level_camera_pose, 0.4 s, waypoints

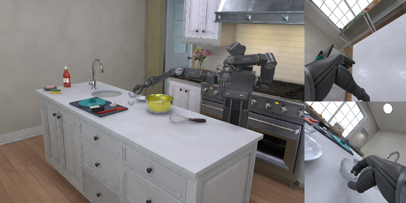R -140 676 2489, -46 88 -11, -86 -47 -21, 21, tips 13 21 104, 21 54 106, 6 55 105, -8 35 49, -18 33 46. L 475 436 1724, 0 100 0, 41 0 91, 81, tips 13 10 103, 18 -89 104, 3 -90 105, -11 -90 102, -24 -88 86. Base. Camera 711, 1 29 96, 100 -2 0
R465669872454588489414453479021t500500500i500500500m500500500r500500500l500500500 L619609681500600500541500591081t500500500i500500500m500500500r500500500l500500500 B500500500

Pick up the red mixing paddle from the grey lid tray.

R465669872454588489414453479023t500499500i499503499m500502500r500499505l501499504
